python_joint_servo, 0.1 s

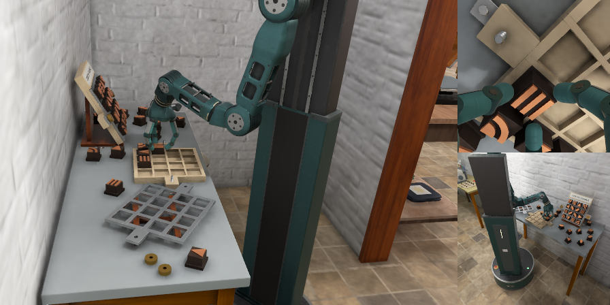R joints 82 7 102 -17 -75 -146, 115 -396 52, 9 1 -100, 43 90 4, 46, tips 0 -31 152, 27 15 152, -27 16 152. Torso joints 733. Base. Camera 1059 562 637, -75 -52 -41, -60 79 9
arm.servo_j([1.438, 0.127, 1.773, -0.296, -1.310, -2.550])
arm.gripper.move(0.046)
arm.move_thumb(0.000, -0.031, 0.152)
arm.move_index(0.027, 0.015, 0.152)
arm.move_middle(-0.027, 0.016, 0.152)
torso.move(0.733)
base.move(0.000, 0.000, 0.000)

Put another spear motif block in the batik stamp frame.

arm.servo_j([1.420, 0.114, 1.860, -0.286, -1.378, -2.579])
arm.gripper.move(0.060)
arm.move_thumb(0.000, -0.038, 0.152)
arm.move_index(0.034, 0.019, 0.153)
arm.move_middle(-0.033, 0.019, 0.152)
